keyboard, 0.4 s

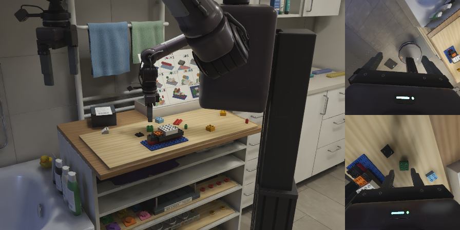R -99 536 1409, 0 100 0, -13 0 99, 46. L -278 194 805, 0 100 0, 21 0 98, 110. Base. Camera 618, 0 35 94, 100 -1 0

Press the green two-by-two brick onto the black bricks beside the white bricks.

R> a1 f12 w4 e2
